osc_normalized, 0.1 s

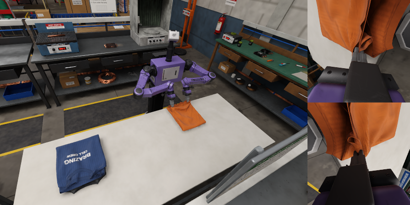R 379 -86 897, 50 0 -87, 87 1 50, 4. L 376 106 898, 50 1 -87, -87 -1 -50, 3. Base. Camera 1256 -774 1909, -65 35 -67, 41 91 7

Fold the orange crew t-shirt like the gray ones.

[-0.013, -0.001, -0.015, 0.012, 0.016, 0.000, 0.86, -0.012, -0.002, -0.014, -0.002, 0.016, 0.000, 1.00, 0.000, 0.000, 0.000]
